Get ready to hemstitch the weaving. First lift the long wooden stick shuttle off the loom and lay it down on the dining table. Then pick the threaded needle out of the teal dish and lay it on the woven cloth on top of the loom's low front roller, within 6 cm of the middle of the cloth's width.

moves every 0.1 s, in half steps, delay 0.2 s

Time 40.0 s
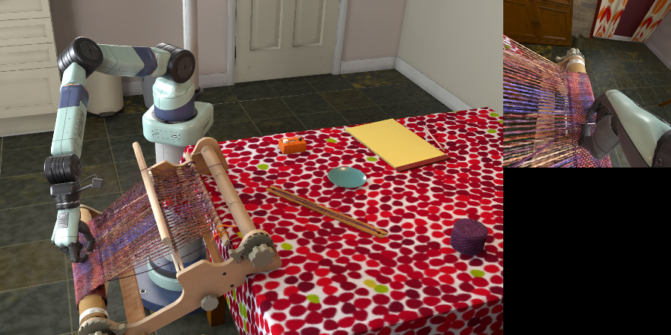C532 R400757541536593509477518404004t517533606i518558608m507545564r490541557l478541552e379664650

Ri500502500m500500504
Rt500499500i500503500m500500502r500500502l500500502
Ri500504500m500500502
Rr500500502
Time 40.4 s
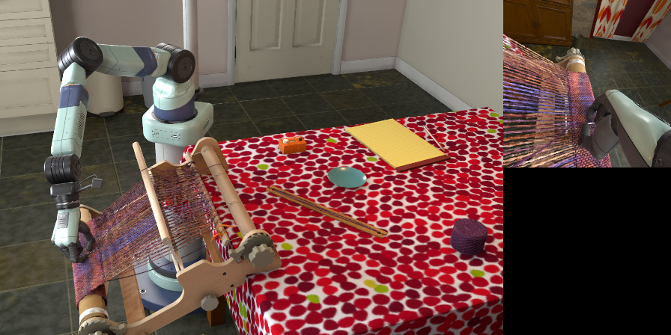C532 R400757541536593509477518404004t518533606i518559608m506544571r490540564l478539558e379664650

Rt500499501m500500502l501500501
hold
hold
R500500500499498499500t499498501i499500500
R496502502494486498500e474528511
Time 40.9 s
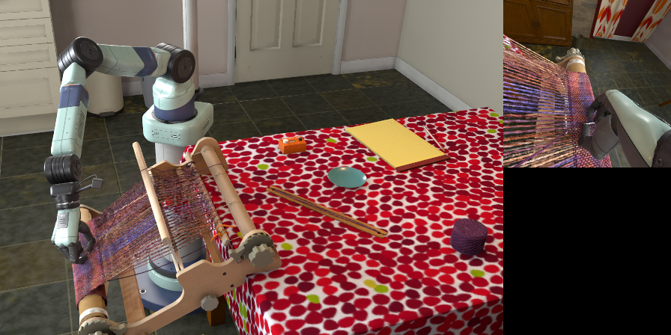C532 R400757541536593509477518404006t518532606i518563607m506544575r490540566l479539560e379664650

R490502502488472495500t500498501
R486506501484460494500
R484506500481456494500
R489506498486466495500
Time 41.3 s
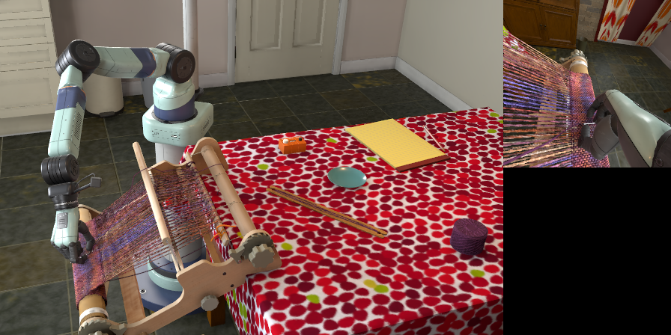C532 R400757541537592509488514402007t518531606i518563608m506544575r490540566l479539560e374670653

R493504499
hold
Rt499500500
hold
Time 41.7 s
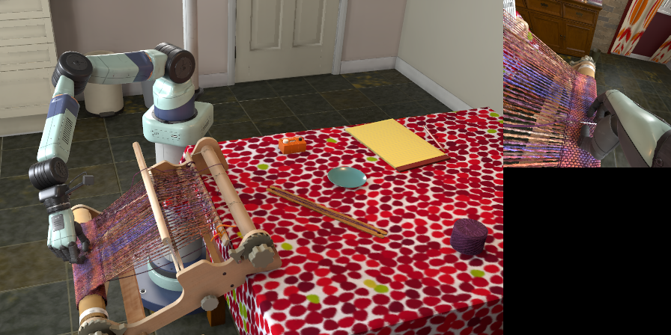C532 R398757541538592509503508400007t518531607i518563608m506544575r490540566l479539560e370677654

hold
Rt499505500i500495500
hold
Rt500504500i501495500
